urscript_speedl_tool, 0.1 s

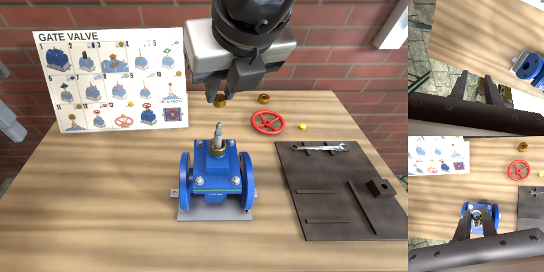R 25 188 257, -11 91 40, 96 0 27, 21. L -284 201 182, 0 100 0, 99 0 17, 33. Base. Head 0 49. Camera 475, 0 75 66, 100 0 0

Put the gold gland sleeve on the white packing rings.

speedl(in_tool([-0.082, -0.028, -0.011, 0.00, 0.00, 0.00]), a=5) # right
rq_move(216) # right
speedl(in_tool([0.000, 0.000, 0.000, 0.00, 0.00, 0.00]), a=5) # left
rq_move(179) # left
set_base([0.000, 0.000, 0.00])
set_head([0.00, 0.00])
